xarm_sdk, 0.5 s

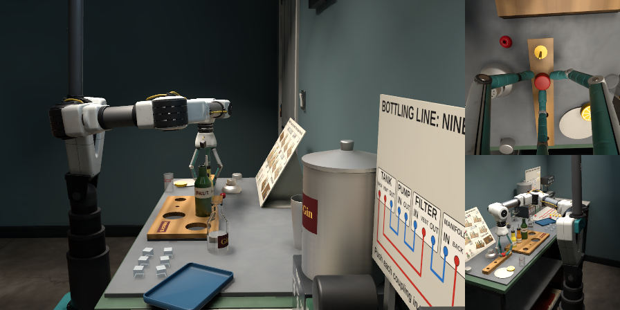R 485 11 49, 0 0 -100, -84 54 0, 33, tips 0 -24 198, 19 11 198, -19 11 198. Base. Camera 616 -1605 481, -2 98 -19, 100 2 -2
arm.set_servo_cartesian([484.8, 10.5, 49.4, -179.8, -0.2, -122.6])
arm.set_gripper_position(158)
arm.move_thumb(0.0, -24.3, 198.3)
arm.move_index(18.6, 10.7, 197.9)
arm.move_middle(-19.3, 11.2, 198.0)
base.move(0.0, 0.0, 0.0)

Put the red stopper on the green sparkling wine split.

arm.set_servo_cartesian([484.6, 10.5, 48.5, -179.8, -0.1, -122.6])
arm.set_gripper_position(118)
arm.move_thumb(0.0, -19.2, 199.2)
arm.move_index(15.9, 9.5, 199.3)
arm.move_middle(-16.0, 9.0, 199.0)
